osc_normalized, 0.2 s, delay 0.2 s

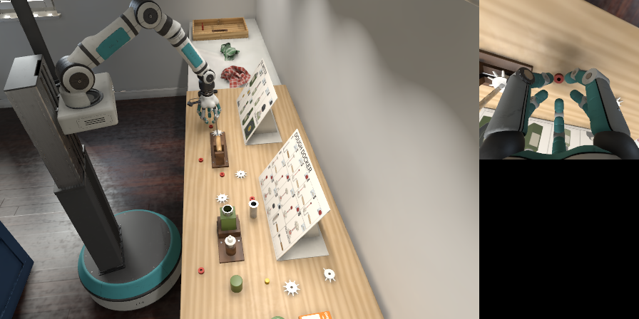R 593 137 59, 0 0 -100, 75 66 0, 42, tips 0 -29 146, 28 -9 147, 17 24 147, -17 24 147, -27 -9 146. Base. Camera 271 -1272 1059, 24 70 -67, 94 -34 -2

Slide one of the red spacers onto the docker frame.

[-0.004, -0.002, -0.066, 0.000, 0.000, 0.000, 0.55, 0.000, 0.016, -0.003, -0.020, 0.009, -0.007, -0.015, -0.013, -0.006, 0.012, -0.021, -0.006, 0.018, 0.006, -0.003, 0.000, 0.000, 0.000]
